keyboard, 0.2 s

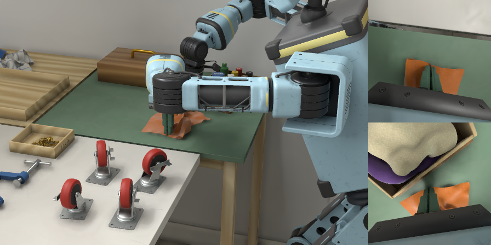R 36 874 1895, 0 100 0, 61 0 -79, 2. L -43 871 1716, 1 100 0, -92 1 39, 2. Base. Camera 1748, 0 44 90, 100 -1 0

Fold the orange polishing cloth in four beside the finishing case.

R> a1 r5 q2 x2 L> a1 r6 z3
